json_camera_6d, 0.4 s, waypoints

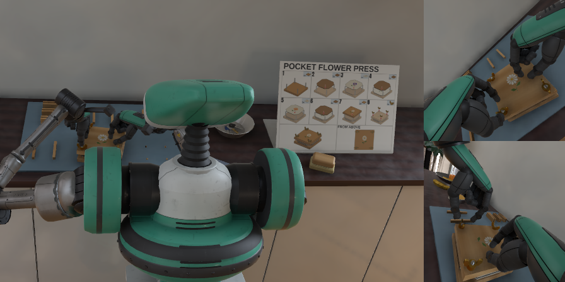R -296 -8 1814, -60 63 49, -66 -74 15, 0, tips 15 37 124, 16 58 125, 6 44 75, -10 40 66, -22 39 59. L -383 -7 1761, -13 79 60, 3 60 -80, 11, tips 16 -29 123, 23 -66 125, 6 -44 68, -10 -41 60, -22 -41 53. Base. Camera 1184, 12 -79 -60
{"right": {"position": [-0.296, -0.008, 1.814], "rotation": [-0.456, 0.234, -0.859, -0.656, -0.741, 0.146], "gripper": 0.000, "thumb": [0.015, 0.037, 0.124], "index": [0.016, 0.058, 0.125], "middle": [0.006, 0.044, 0.075], "ring": [-0.010, 0.040, 0.066], "little": [-0.022, 0.039, 0.059]}, "left": {"position": [-0.383, -0.007, 1.761], "rotation": [0.991, 0.085, 0.100, 0.029, 0.603, -0.797], "gripper": 0.011, "thumb": [0.016, -0.029, 0.123], "index": [0.023, -0.066, 0.125], "middle": [0.006, -0.044, 0.068], "ring": [-0.010, -0.041, 0.060], "little": [-0.022, -0.041, 0.053]}, "base": [0.000, 0.000, 0.000]}

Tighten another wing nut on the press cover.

{"right": {"position": [-0.298, 0.000, 1.821], "rotation": [-0.458, 0.231, -0.858, -0.660, -0.735, 0.154], "gripper": 0.017, "thumb": [0.010, 0.019, 0.127], "index": [0.016, 0.058, 0.125], "middle": [0.006, 0.044, 0.074], "ring": [-0.010, 0.040, 0.066], "little": [-0.021, 0.039, 0.059]}, "left": {"position": [-0.384, -0.009, 1.760], "rotation": [0.991, 0.084, 0.100, 0.030, 0.601, -0.799], "gripper": 0.016, "thumb": [0.016, -0.026, 0.124], "index": [0.016, -0.068, 0.125], "middle": [0.006, -0.044, 0.074], "ring": [-0.010, -0.040, 0.065], "little": [-0.021, -0.039, 0.058]}, "base": [0.000, 0.000, 0.000]}
